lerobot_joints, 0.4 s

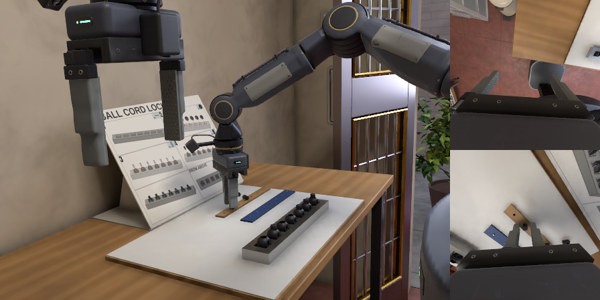R joints 10 61 13 64 -37 60 -30, 612 -224 35, 0 0 -100, 73 -68 0, 23. L joints -4 9 -14 92 -18 77 -6, 418 342 297, 0 0 -100, 0 -100 0, 110. Torso joints 507. Camera 151 675 369, 45 -87 -20, -89 -45 -5
{"right_j1.pos": 9.8, "right_j2.pos": 60.9, "right_j3.pos": 13.4, "right_j4.pos": 64.5, "right_j5.pos": -37.2, "right_j6.pos": 59.8, "right_j7.pos": -30.0, "right_grip.pos": 21, "left_j1.pos": -4.5, "left_j2.pos": 9.0, "left_j3.pos": -14.0, "left_j4.pos": 91.8, "left_j5.pos": -18.1, "left_j6.pos": 76.7, "left_j7.pos": -5.5, "left_grip.pos": 100, "t1.pos": 507.2}

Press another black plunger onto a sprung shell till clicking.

{"right_j1.pos": 9.8, "right_j2.pos": 60.9, "right_j3.pos": 13.4, "right_j4.pos": 64.5, "right_j5.pos": -37.2, "right_j6.pos": 59.8, "right_j7.pos": -30.0, "right_grip.pos": 6, "left_j1.pos": -4.5, "left_j2.pos": 9.0, "left_j3.pos": -14.0, "left_j4.pos": 91.8, "left_j5.pos": -18.1, "left_j6.pos": 76.7, "left_j7.pos": -5.5, "left_grip.pos": 100, "t1.pos": 507.2}
